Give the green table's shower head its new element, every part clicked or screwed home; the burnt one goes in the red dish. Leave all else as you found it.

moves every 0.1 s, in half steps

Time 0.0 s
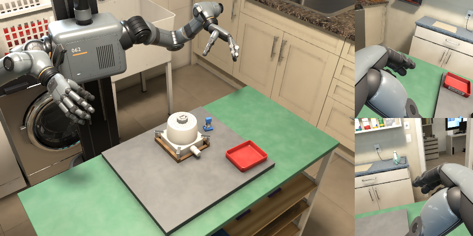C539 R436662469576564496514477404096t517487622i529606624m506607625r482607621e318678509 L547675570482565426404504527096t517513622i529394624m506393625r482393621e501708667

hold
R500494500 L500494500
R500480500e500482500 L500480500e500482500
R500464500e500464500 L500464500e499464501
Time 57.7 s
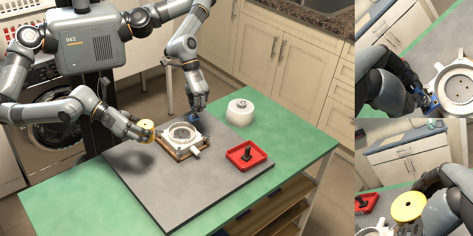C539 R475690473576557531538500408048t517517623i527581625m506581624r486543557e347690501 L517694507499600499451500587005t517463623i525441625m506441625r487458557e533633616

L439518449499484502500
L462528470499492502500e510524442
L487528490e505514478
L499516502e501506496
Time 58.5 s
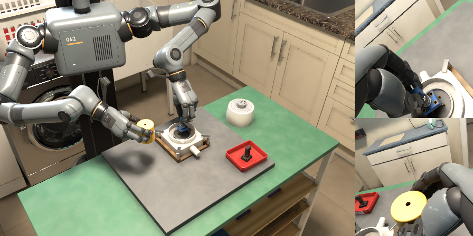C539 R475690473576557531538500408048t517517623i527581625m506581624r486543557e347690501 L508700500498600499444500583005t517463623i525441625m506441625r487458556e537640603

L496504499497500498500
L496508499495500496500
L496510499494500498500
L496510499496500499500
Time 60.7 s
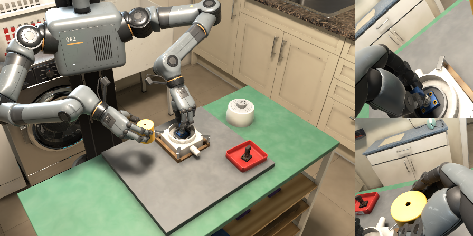C539 R475690473576557531538500408048t517517623i527581625m506581624r486543557e347690501 L507706500501600495444505583005t517463623i525441625m506442624r486457556e538643602

L500506500
L500510500
L499516502500500500500
L500522500
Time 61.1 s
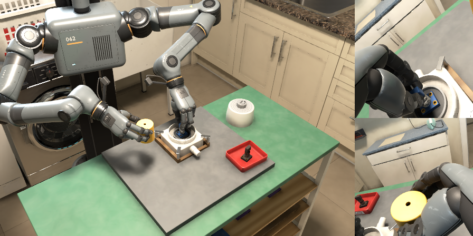C539 R475690474576557531538500408048t517517623i527581625m506581624r486543557e347690501 L507707500501600493445506583005t517463623i525441625m506442624r486457556e538644602

L500526500
L500530500
L500532500t507459476i498523490m500520489
L500534500
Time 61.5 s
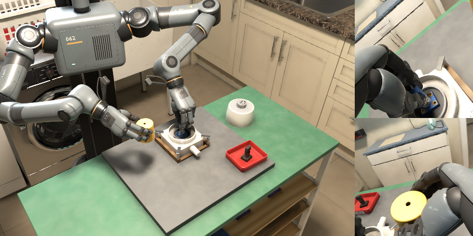C539 R475690474576557531538500408048t517517623i527581625m506581624r486543557e347690501 L507707500502600493445507583005t517462623i525441625m506442624r486457556e538644602

hold
hold
L500520500
L500508500
L500498500
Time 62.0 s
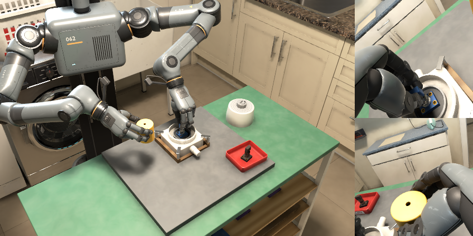C539 R475690474576557531538500408048t517517623i527581625m506581624r486543557e347690501 L507707500501600493444506583005t517462623i525440625m506441624r486457556e538644602

L499490502
L499488502
hold
hold
L500490500t503478491i499512496m500511495
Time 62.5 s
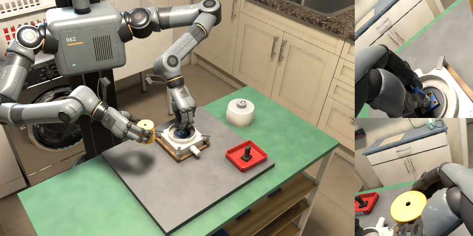C539 R476690473576557531538500408048t517517623i527581625m506581624r486543557e347690501 L507706500501600495444505583005t517462623i525440625m506441625r486457556e538643602

R500500503 Lt500499500i500501500m500501500
Lt500501500i500499500m500499500
L499488502t500501500i500498500m500498500
L498480503t500501499i500498499m500498499
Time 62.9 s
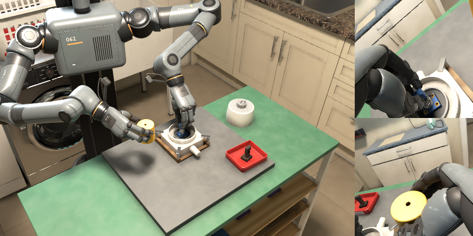C539 R476690473576557531538500408048t517517623i527581625m506581624r486543557e348690501 L508705500501600494444505583010t516465624i525438626m506439625r486457556e537643602

R497500500 L503468505t500501499i500497499m500497499
L522454517501494498500t500509499i501493499m500492499r500502504
R500498503 L545448536502488501500t500514500i501488500m500487500r500503506
R511498512 L567458554502484501500t500518500i501485500m500484500r500503507
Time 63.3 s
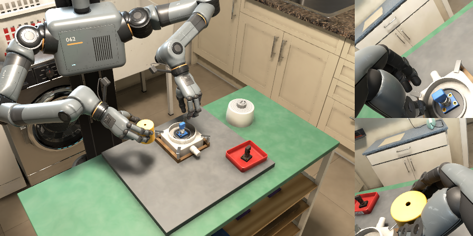C539 R476690474576557531538500408048t517517623i527581625m506581624r486543557e347690501 L514694505501600495440505580029t516474623i526429625m506429624r487459561e536637609

R527498524500498500500 L584472564502480501500t500519500i502484500m500483500r500501506
R550496540499494502500 L590486567503476502500t500519500i502483500m500482500r500500504
R572492554499492502500e563502491 L590494567503474502500t500515500
R583490563499490502500e577500493 L590500567503472502500m500493500r500500502
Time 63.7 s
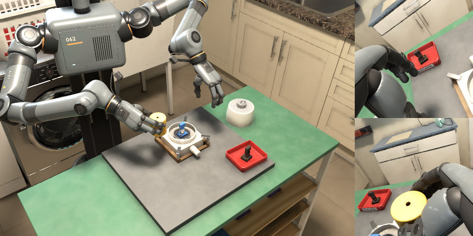C539 R488689483574558535543500410048t517517623i527581625m506581624r486543557e356690500 L533692519500600496426503568068t516495623i527411625m506410624r487460566e528628626

R587492567499488502500e581494495 L590504567503470502500r500500501e469482549
R586502566499488502500e580492500 L590506567503472500500i500499500
R578518562499490502500e572498506 L589510565503474500500
R552544541499492502500e543512514 L587516564503474500500
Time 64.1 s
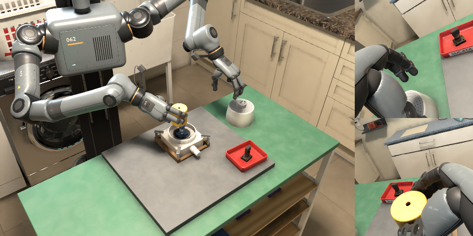C539 R505691497570559540550500414048t517517623i527581625m506581624r486543557e373689500 L553693533500600498414501551072t516498623i528409625m506409624r487460567e522624635

R523562519 L587522564502476501500
R503560502 L576532555502482501500
R498542499 L561540546503486500500
R498526499 L537540527501490498500
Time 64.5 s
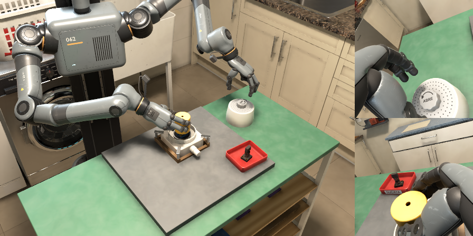C539 R507703498569560541551500414048t517517623i527581625m506581624r486543557e374693502 L568701545499600500408499539072t516498623i528409625m506409624r487460567e519622638

R500518500 L516534512
L503520502
hold
hold
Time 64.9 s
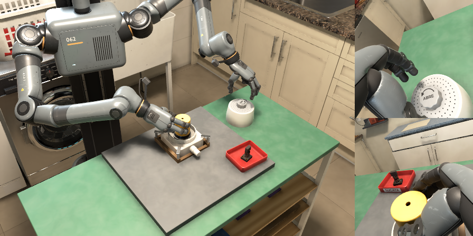C539 R507704498569560541551500414048t517517623i527581625m506581624r486543557e374694503 L569704545500600499408500539072t516498623i528409625m506409624r487460567e520623637

hold
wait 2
R500502500
R499506502
R499512502
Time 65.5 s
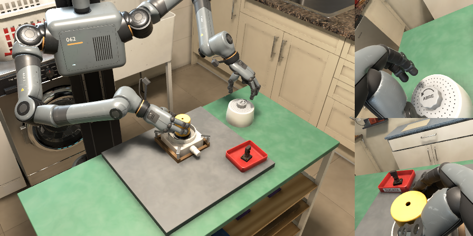C539 R507705498569560541551500414048t517517623i527581625m506581624r486543557e374694503 L569704545500600499408500539072t516498623i528409625m506409624r487460567e520623637

R499514502
R500514500
R500512500
R500510500
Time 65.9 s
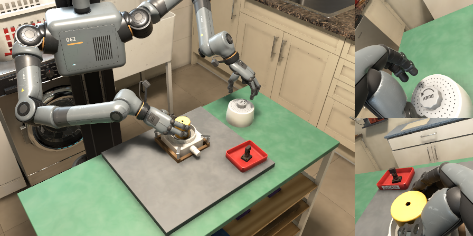C539 R507707498569559541551500414048t517517623i527581625m506581624r486543557e373695504 L569704545500600499408500539072t516498623i528409625m506409624r487460567e520623637

R500510500
R500510500 L500500500
R500506500
hold
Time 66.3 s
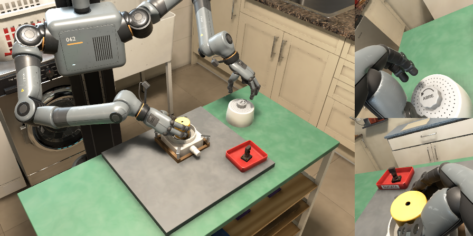C539 R507708498570559541551499414048t518517623i527581625m506581624r486543557e373696504 L568704545500600499408500539072t516498623i528409625m506409624r487460567e520623637

R500506500502500501500
hold
hold
R500514500
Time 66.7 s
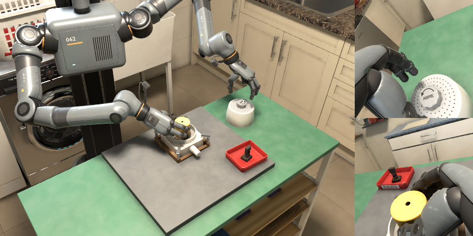C539 R507708498570559541551500414048t518517623i527581625m506581624r486543557e373696504 L568704545500600499408500539072t516498623i528409625m506409624r487460567e520623637

R500520500
R500528500t506555474
R502538501
R502544501
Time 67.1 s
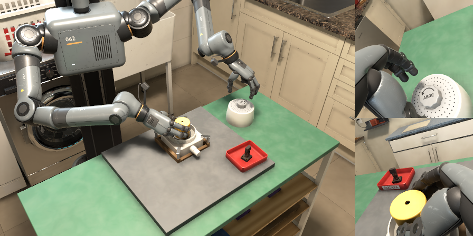C539 R506709498571558541551498414048t519517624i527582625m506581624r486543557e373696504 L568704545500600499408500539072t516498623i528409625m506409624r487460567e520622637

R500550500
R503554500
R503554500
hold
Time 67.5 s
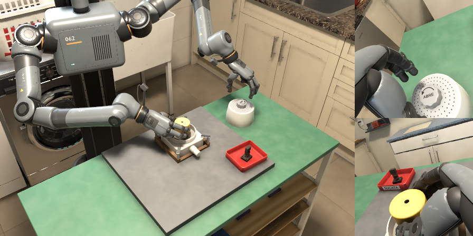C539 R506709498572557541551497414048t521517623i527582625m506581624r486543557e372697504 L568704546500600499408500539072t516498623i528409625m506409624r487460567e520622637

R504552501
hold
L505504497
R504546501e504514511
R504530501
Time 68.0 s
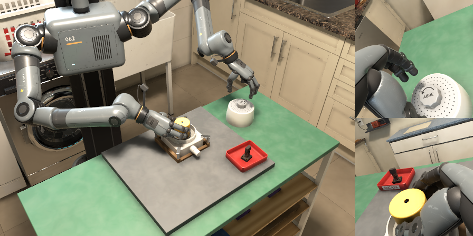C539 R506710498571557540551497414048t521517623i527582625m506581624r486543557e373697505 L568704546500600499408500539072t516498623i528409625m506409624r487460567e520623637

R502510501 L507504495
R502500501
R502494501
R500494500
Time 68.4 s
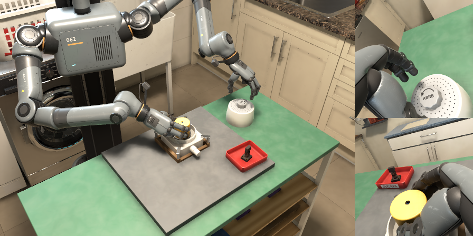C539 R507709498569559540551499414048t519517624i527581625m506581624r486543557e373696504 L569704545500600499408500539072t516498623i528409625m506409624r487460567e520623637

hold
hold
R499496502t508555473
Rt505544484i498476496m500475493 Lt500495500i500503500m500503500
R500496500t502516497i499492499m500491498 L498508499t500493500i500505500m500505500
